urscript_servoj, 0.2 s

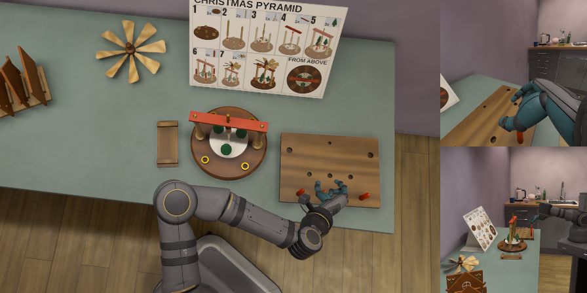R joints 33 74 -82 131 145 66 -33, 10 -473 125, 54 -53 -65, -70 -71 0, 23, tips 13 14 104, 12 64 105, 6 36 62. Torso joints 594. Base. Camera 92 -139 1192, 18 -20 -96, -76 -65 -1
servoj([0.5811, 1.2862, -1.4237, 2.2844, 2.5343, 1.1605, -0.5843])
rq_move(182)
set_thumb([0.013, 0.014, 0.104])
set_index([0.012, 0.064, 0.105])
set_middle([0.006, 0.036, 0.062])
set_torso([0.594])
set_base([0.000, 0.000, 0.0000])

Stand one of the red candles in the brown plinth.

servoj([0.8627, 1.3339, -1.3769, 2.1268, 2.5571, 1.2786, -0.6261])
set_middle([0.006, 0.036, 0.061])
